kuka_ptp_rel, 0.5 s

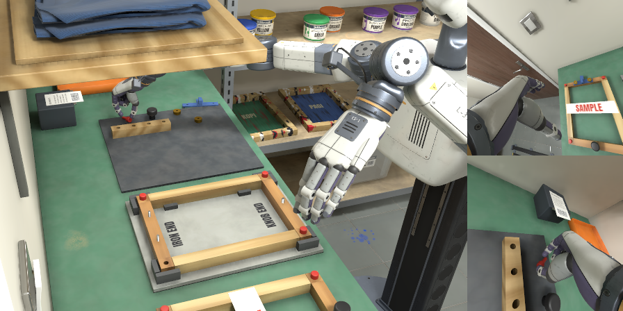R joints 63 66 -61 49 57 -55 34, 583 -724 45, -4 -4 -100, 69 -72 0, 12, tips 15 28 124, 15 66 125, 7 44 74, -10 40 66, -21 39 59. L joints 110 41 -71 84 71 -102 50, 611 255 412, 0 0 -100, -97 -24 0, 96, tips 15 12 123, 21 -106 124, 4 -106 125, -13 -107 122, -28 -104 102. Torso joints 628. Base. Camera 1096 750 924, -44 -70 -56, -86 50 5

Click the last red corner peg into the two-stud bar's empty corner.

R: PTP_REL {A1 -2.78, A2 3.73, A3 -0.83, A4 6.67, A5 3.97, A6 7.38, A7 -29.06}
R: GRIP(13.3)
R: SET_thumb({thumb_x -0.3, thumb_y -1.3, thumb_z 0.0})
R: SET_index({index_x 0.1, index_y 1.1, index_z 0.0})
L: PTP_REL {A1 0.01, A2 0.02, A3 0.01, A4 0.05, A5 0.01, A6 -0.02, A7 0.02}
